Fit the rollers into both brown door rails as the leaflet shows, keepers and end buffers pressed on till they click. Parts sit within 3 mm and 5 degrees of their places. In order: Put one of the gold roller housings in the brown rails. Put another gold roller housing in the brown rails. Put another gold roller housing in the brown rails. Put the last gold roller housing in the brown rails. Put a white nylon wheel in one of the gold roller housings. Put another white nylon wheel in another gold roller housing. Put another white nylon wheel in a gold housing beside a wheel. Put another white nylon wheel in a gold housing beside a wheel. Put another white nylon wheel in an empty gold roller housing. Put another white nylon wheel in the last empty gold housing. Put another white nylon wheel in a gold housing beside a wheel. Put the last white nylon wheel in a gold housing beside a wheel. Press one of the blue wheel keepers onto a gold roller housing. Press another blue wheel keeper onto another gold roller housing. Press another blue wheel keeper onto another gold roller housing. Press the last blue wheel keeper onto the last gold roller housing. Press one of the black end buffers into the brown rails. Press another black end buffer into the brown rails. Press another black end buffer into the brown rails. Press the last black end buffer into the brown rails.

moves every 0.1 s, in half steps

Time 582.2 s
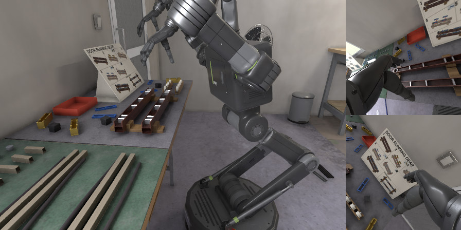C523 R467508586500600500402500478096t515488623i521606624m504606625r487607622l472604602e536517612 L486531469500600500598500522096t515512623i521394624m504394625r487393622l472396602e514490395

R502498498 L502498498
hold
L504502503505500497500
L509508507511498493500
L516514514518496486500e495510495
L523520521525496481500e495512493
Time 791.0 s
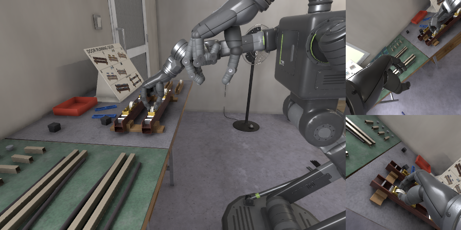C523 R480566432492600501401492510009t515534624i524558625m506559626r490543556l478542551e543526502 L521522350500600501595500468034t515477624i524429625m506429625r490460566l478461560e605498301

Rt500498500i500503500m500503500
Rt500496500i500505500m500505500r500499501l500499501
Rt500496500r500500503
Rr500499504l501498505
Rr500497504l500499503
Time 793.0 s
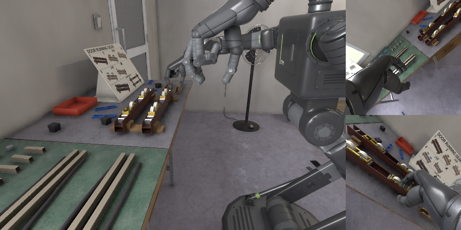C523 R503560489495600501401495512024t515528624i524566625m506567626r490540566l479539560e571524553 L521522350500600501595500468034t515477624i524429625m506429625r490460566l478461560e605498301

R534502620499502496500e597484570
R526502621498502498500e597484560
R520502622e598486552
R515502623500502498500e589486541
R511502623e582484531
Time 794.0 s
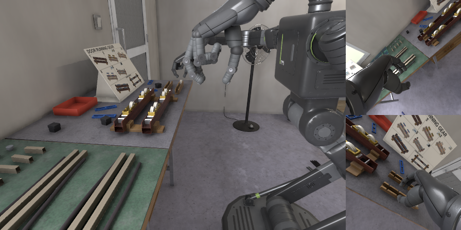C523 R511562548498600500401498515024t515528624i524566625m506567626r490540566l479539560e610518572 L521522350500600500595500468034t515477624i524429625m506429625r490460566l478461560e605498301

R506502622500502498500
R504504616500502498500
R505510596
R503518569500502500500
R501522534
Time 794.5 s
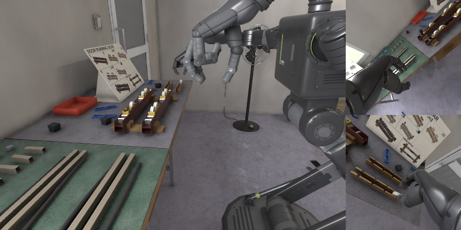C523 R512564573500600499401500516024t515528624i524566625m506567626r490540566l479539560e615517573 L521522350500600500595500468034t515477624i524429625m506429625r490460566l478461560e605498301

R500522512
R500514500
hold
hold
hold
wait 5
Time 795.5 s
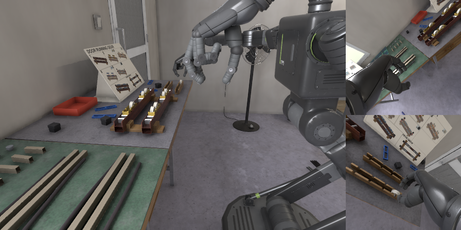C523 R513567575500600500401500517024t515528624i524566625m506567626r490540566l479539560e615518573 L521522350500600500595500468034t515477624i524429625m506429625r490460566l478461560e605498301

R498500498
hold
hold
R498498500
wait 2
R498510498
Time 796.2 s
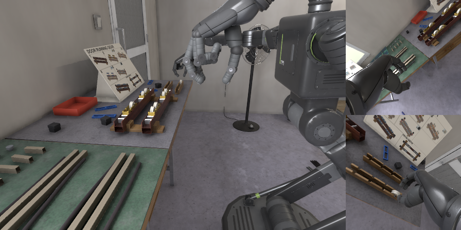C523 R512567574500600500401500517024t515528624i524566625m506567626r490540566l479539560e614518573 L521522350500600500595500468034t515477624i524429625m506429625r490460566l478461560e605498301

R498522498
R498530498500500498500
R498526500t500503500i500498500m500497500
R498522500t500505500i500496500m500494500
R500518500
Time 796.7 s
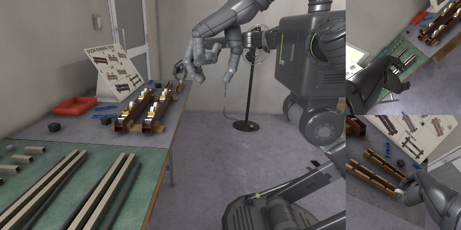C523 R512574574500600500401501517017t515531624i524564625m506563626r490540566l479539560e614519573 L521522350500600500595500468034t515477624i524429625m506429625r490460566l478461560e605498301

Rt500504500i500496500m500494499
Rt500504500i500496500m500494499
Rt500504500i500496500m500495500
Rt500502500i500496500m501500500
Rt500499500i500496500m500501500
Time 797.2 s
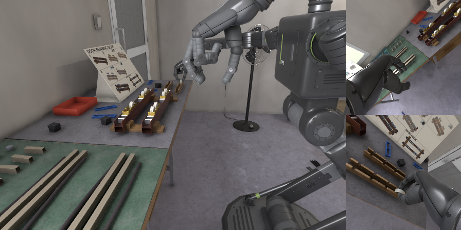C523 R512574574500600500401500517010t515534625i524559625m506559626r490540566l479539560e614519573 L521522350500600500595500468034t515477624i524429625m506429625r490460566l478461560e605498301

Ri500497500
Rt501507498i499499499m500495498r500500499l500500499
R500498500t501513496i499496498m500493497r500500497l501500497
R500482500
R498462500t501510497m499494498r500500497
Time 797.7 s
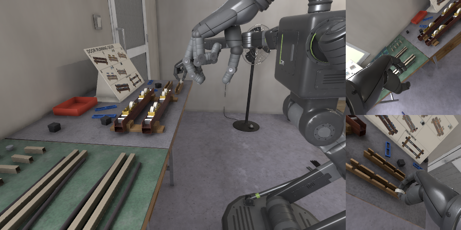C523 R512573574500600500401500517007t515535624i524558625m507558625r490540563l479539557e614519573 L521522350500600500595500468034t515477624i524429625m506429625r490460566l478461560e605498301

R497430494r500500497l501500497e498478502
R494410485t501510497e494476501
R485404464i499495498r500500497
R476414442t500510497r500500497l500500498
R465430418t500511497m500494497l500500498
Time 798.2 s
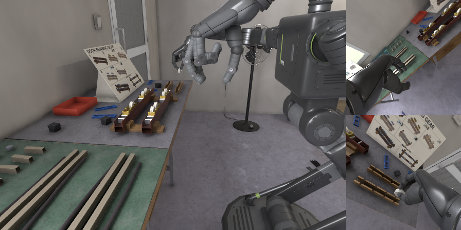C523 R509553566500600500401500517007t515535624i524557625m506557625r491540559l479539554e611515573 L521522350500600500595500468034t515477624i524429625m506429625r490460566l478461560e605498301

R458448407r500501497
R455466399i499496499l500501499
R456478397t500512496i499495499m500493497l500501499
R456488393r499501499
R456496393i499495498l500501499
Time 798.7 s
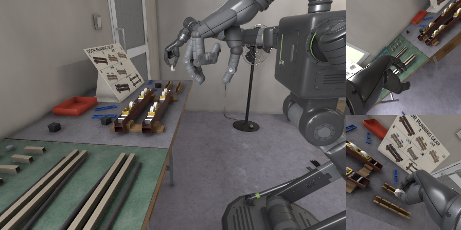C523 R499546544500600500401500517006t516536624i523557625m507557625r491541557l479540552e595515568 L521522350500600500595500468034t515477624i524429625m506429625r490460566l478461560e605498301

R456502393r499501499e426498468
R454504393
R454506393
R456508393t499512496r500502499l500501499
R458508393
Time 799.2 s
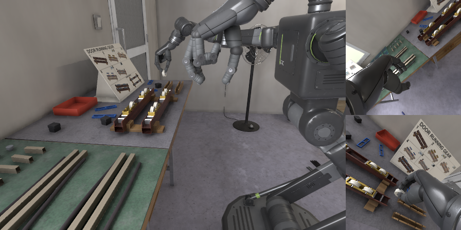C523 R487548514501600500401501517006t515536624i523557625m507557626r490543556l478541551e576516558 L521522350500600500595500468034t515477624i524429625m506429625r490460566l478461560e605498301

R458506395e429498442
R456506395
R456506395
R456508395500500502500
R458508395
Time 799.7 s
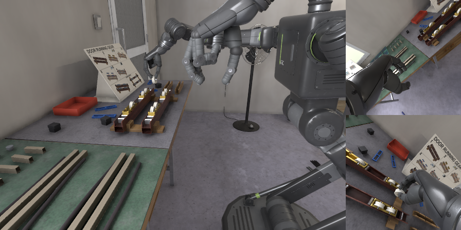C523 R477550488500600500401500517006t515536624i523557625m507557626r490543556l478542550e558516541 L520522350500600500595500468034t515477624i524429625m506429625r490460566l478461560e605498301

R458508395e443494413
R458506395m499492496
R458504395
R458508395
R458506395
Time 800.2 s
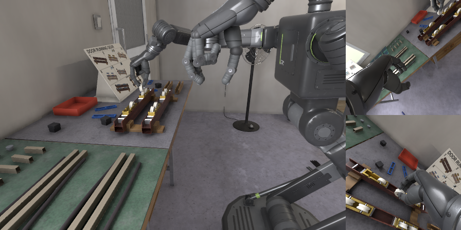C523 R467552465501600500401501517006t515536624i523557625m506557625r490543556l478542550e546515518 L520522350500600500595500468034t515477624i524429625m506429625r490460566l478461560e605498301

R458506397
R460506398e478478378
R461508404e489472377
R470510423
R481518449
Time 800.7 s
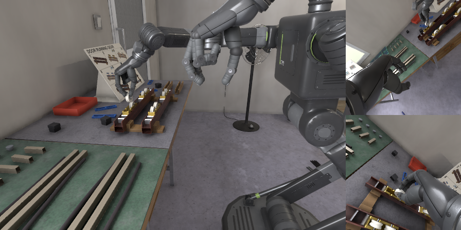C523 R457555439501600500401501517006t515536624i523557625m506557625r490543556l478542550e541512489 L520522350500600500595500468034t515477624i524429625m506429625r490460566l478461560e605498301

R489520476
R497518494
R500512502
hold
hold
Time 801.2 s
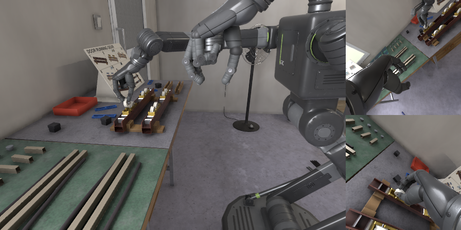C523 R455559437500600500401500517006t515536624i523557625m506557625r490543556l478542550e542513484 L520522350500600500595500468034t515477624i524429625m506429625r490460566l478461560e605498301

hold
hold
Rt499513496i500496499m500491496
hold
hold
hold
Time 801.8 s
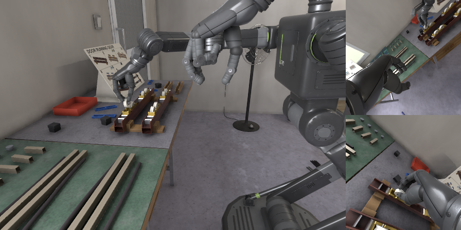C523 R455559437500600500401500517006t515536624i524557625m507557626r490543556l478542550e542514484 L520522350500600500595500468034t515477624i524429625m506429625r490460566l478461560e605498301

R504496503
R505496505
R505496505
hold
hold
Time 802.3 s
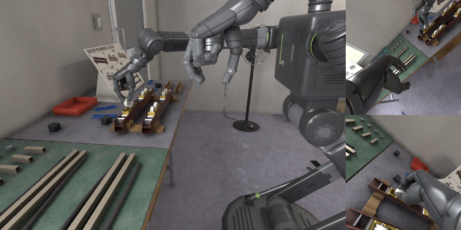C523 R456558437500600500401500517006t515536624i524557625m507557626r490543556l478542550e542514485 L520522350500600500595500468034t515477624i524429625m506429625r490460566l478461560e605498301

R504500503503490510500
R506502501504480519500
R506506503502482516500
R504506503
R502510500i499497499m499490495
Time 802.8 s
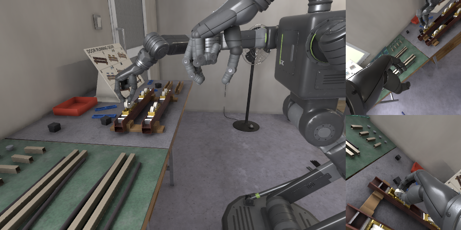C523 R456560437491600501401491507006t515536624i524557625m507557626r490543556l478542550e541516492 L520522350500600500595500468034t515477624i524429625m506429625r490460566l478461560e605498301

R502514498
R502518500
R502518502
R501514504
R504510503
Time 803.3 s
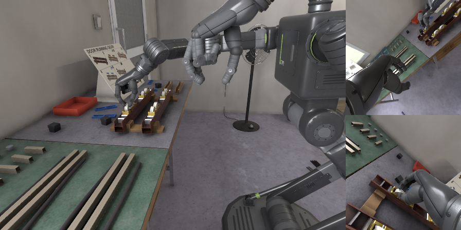C523 R456564437491600501401491507006t515536624i524557625m507557625r490543556l478542550e542518492 L520522350500600501595500468034t515477624i524429625m506429625r490460566l478461560e605498301

R504508503
R504508503
R501504504
hold
hold
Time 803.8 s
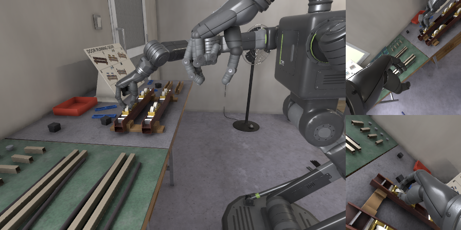C523 R456566437491600501401491507006t515536624i524557625m507557625r490543556l478542550e542519492 L520522350500600501595500468034t515477624i524429625m506429625r490460566l478461560e605498301

hold
Rt499507498i500498500m499495498
Rt499500500i500499500m500499500
Rt500499500i500501500m500501500
Rt500498500i500502500m500502500
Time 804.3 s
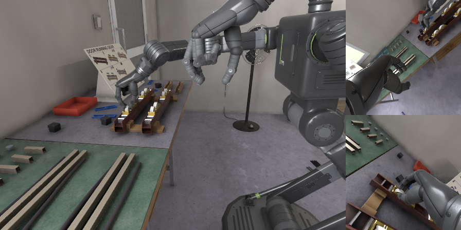C523 R456566437491600501401491507009t515534625i524557625m507558626r490543556l478542550e542519492 L521522350500600501595500468034t515477624i524429625m506429625r490460566l478461560e605498301

Rt500498500i500503500m500502500
Rt500498500i500504500m500503500
Rt500495500i500506500m500506500r500498504l500499503
R502498500i500504500m500505499
Rr500498507l501498506
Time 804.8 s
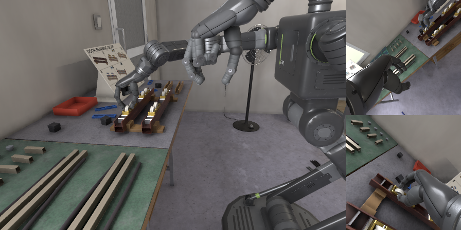C523 R456566437491600501401491507019t515529625i524564625m507564626r490542558l478541553e542519492 L520522350500600501595500468034t515477624i524429625m506429625r490460566l478461560e605498301

Rt500499500r500500504l501499503
R502488500m499500500r500500504
R502470500r500500502l500500502
R502454500r500500502e498470498
R504452503r500500502
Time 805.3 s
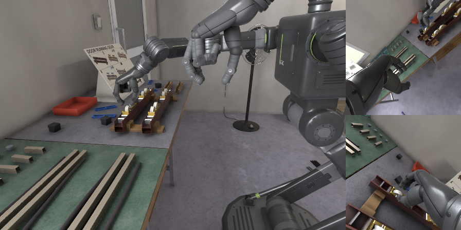C523 R456561437491600501401491507021t515528625i524564625m506565625r490541564l478540557e542517492 L520522350500600500595500468034t515477624i524429625m506429625r490460566l478461560e605498301

R502462502l500500502
R502478502r500499501
Rr500499501
hold
Rl501499501
Ri500501500
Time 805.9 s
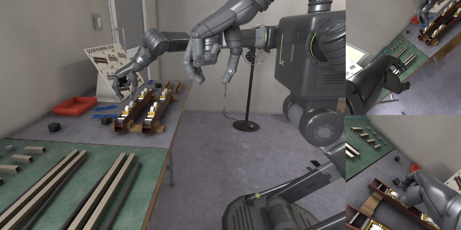C523 R456557437491600501401491507021t515528625i524564625m506565625r490540566l479539560e541514492 L520522350500600500595500468034t515477624i524429625m506429625r490460566l478461560e605498301

Rt515507499i501514502m500505502r500500501
Rt539524491i502537498m501529505r500500517l500500504
Rt549542476i502560486m500561497r496527548l496508529
Rt536555462i501562472m499573481r492578547l488542544
Rt504556455i500537479m498559472r492598517l478575525
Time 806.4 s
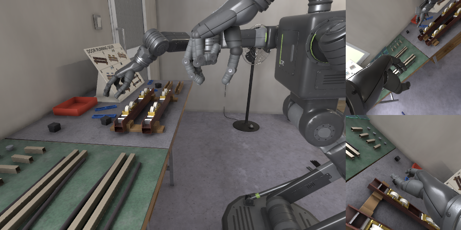C523 R456557437491600501401491507041t571576596i527631609m506633619r484587621l470558600e541514492 L520522350500600500595500468034t515477624i524429625m506429625r490460566l478461560e605498301

Rt493536470i500516487r496576488l483571500
Rt489516488i500506494m499507494r500533482l492538489
Rt494503500i501501500m499489509r501510492l498512492
Rt494493510i502491508m500449523r502479513l500495504
Rt489486515i502477518m500404500r505423512l508458512
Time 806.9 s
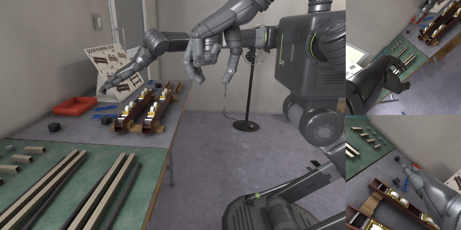C523 R456557437491600501401491507020t557600579i527637603m504634617r483637605l458615593e541514492 L520522350500600501595500468034t515477624i524429625m506429625r490460566l478461560e605498301

Rt481480515i502479515m501404453r507399475l518425490
Rt479483512i500480512m501441441r505425441l518432459
Rt486491503i500490505r503471445l516465454
Rt493498499i500493503l507495471
Rt499498501m500501494r500501494l500501492
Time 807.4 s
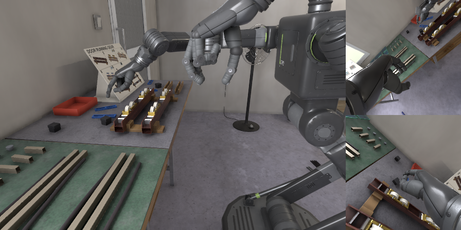C523 R456557437491600501401491507000t533581593i529610621m505539568r490537560l479537558e541514492 L520522350500600500595500468034t515477624i524429625m506429625r490460566l478461560e605498301

R503498505t500498501r500500498l500500497
R505500521500504500500t500497501l500500498
R506504543500508500500t500498499r500500499l500500498
R510506574500512498500t499499500
R513508599498514498500
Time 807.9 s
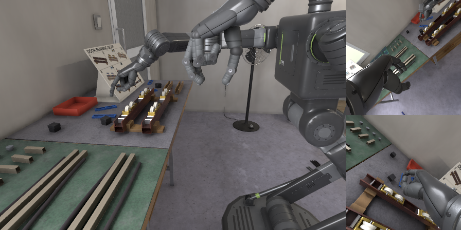C523 R457558447492600502401492513000t533578594i529610621m505540564r490537559l478537555e542515498 L520522350500600501595500468034t515477624i524429625m506429625r490460566l478461560e605498301

R516510615498518498500e514504589
R516512619498518498500e518502587
R516510621500520498500e523502582
R516510619498518498500e524506576
R516510621498520498500e530506575
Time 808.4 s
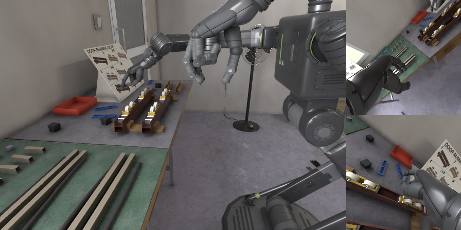C523 R460561473493600502404493527000t532578595i529610621m505540564r490537558l478537555e546516520 L520522350500600501595500468034t515477624i524429625m506429625r490460566l478461560e605498301

R516512621498518498500e529506569
R515512623500520498500e533506565
R518512622500520498500e534506561
R516510619498518498500e533504555
R516510621498518498500e535504553
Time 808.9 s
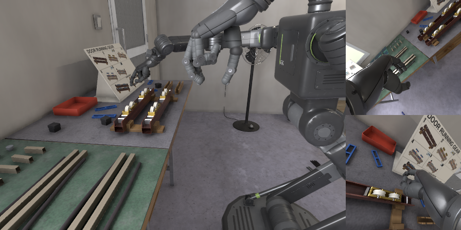C523 R463564503495600502409495542000t532578595i529610621m505540564r490537558l478537555e555517536 L520522350500600501595500468034t515477624i524429625m506429625r490460566l478461560e605498301

R516510621498518498500e536502549
R516512621500520498500
R515512623500520498500
R516512619498520498500
R516512621498520498500
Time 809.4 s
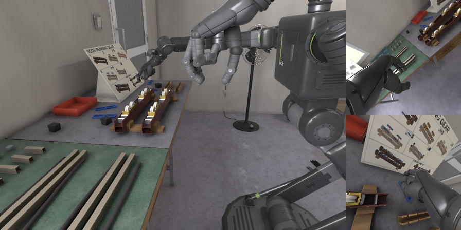C523 R467567532497600501417497556000t532578595i529610621m505540564r490537558l478537555e563519547 L520522350500600501595500468034t515477624i524429625m506429625r490460566l478461560e605498301

R516512621498518498500e527500526
R516510621500518498500e523498521
R516510621500520500500e516500516
R516512619500520500500e513504512
R516512619500520498500e505502505
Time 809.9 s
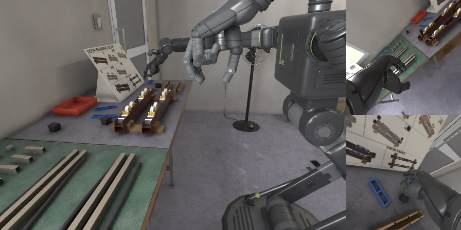C523 R470571564499600501429499570000t532578595i529610621m505540564r490537558l478537555e568519552 L521522350500600500595500468034t515477624i524429625m506429625r490460566l478461560e605498301

R515510615500518498500
R514508605500516500500
R511506582500512500500
R509506556500508500500
R504502527500506500500
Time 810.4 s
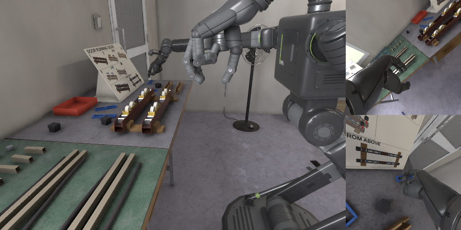C523 R473573584500600500436500577000t532578595i529610621m505540564r490537558l478537555e566520550 L521522350500600500595500468034t515477624i524429625m506429625r490460566l478461560e605498301

R503498510
hold
hold
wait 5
R500500500
hold
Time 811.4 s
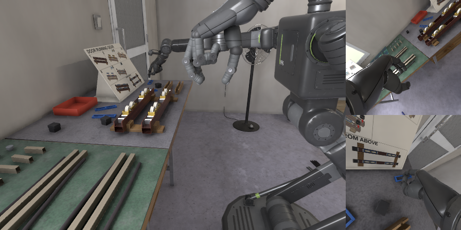C523 R473573585500600500438500578000t532578595i529610621m505540564r490537558l478537555e566520549 L520522350500600500595500468034t515477624i524429625m506429625r490460566l478461560e605498301

hold
hold
R500510498500498500500
R498522498
R498528498
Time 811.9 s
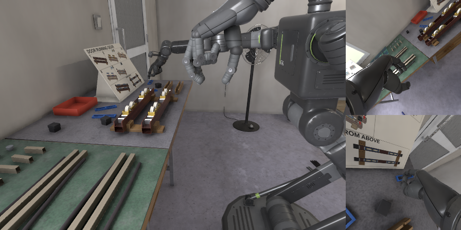C523 R472576585500600500437500578000t532578595i529610621m505540564r490537558l478537555e565521549 L521522350500600500595500468034t515477624i524429625m506429625r490460566l478461560e605498301

R500524500
R502522500
R502520500
R502520500
R504518501
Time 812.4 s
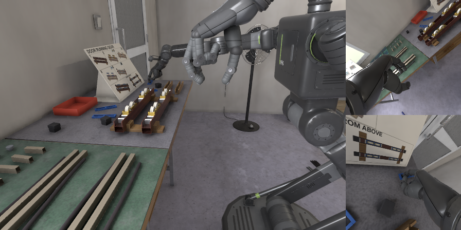C523 R472581585500600500437500578000t532578595i529610621m505540564r490537558l478537555e564524548 L520522350500600500595500468034t515477624i524429625m506429625r490460566l478461560e605498301

R515512496
R529506494
R544504490e552494548
R554502489i499497501
R558502486
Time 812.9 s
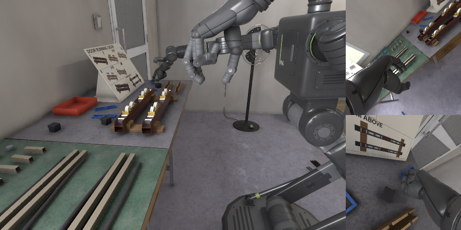C523 R480583583500600501437499578000t532578595i529610621m505540564r490537558l478537555e573524556 L521522350500600500595500468034t515477624i524429625m506429625r490460566l478461560e605498301

R556498486
R546498486
R534496490
R519486495
R508474499
